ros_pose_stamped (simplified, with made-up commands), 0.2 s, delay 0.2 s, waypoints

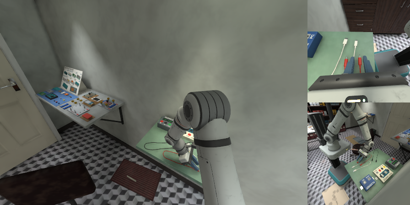R 443 56 38, -10 -70 -70, -99 13 1, 26. Base. Camera 8 191 696, 82 23 -53, 28 -96 1
pose: {position: {x: 0.4434, y: 0.0559, z: 0.0383}, orientation: {x: 0.609, y: -0.694, z: 0.249, w: 0.293}}
gripper: {position: 0.0258}
base: {forward: 0.0000, left: 0.0000, turn_left: 0.000}

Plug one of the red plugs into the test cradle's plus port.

pose: {position: {x: 0.4425, y: 0.0576, z: 0.0176}, orientation: {x: 0.600, y: -0.702, z: 0.246, w: 0.297}}
base: {forward: 0.0001, left: 0.0000, turn_left: 0.000}
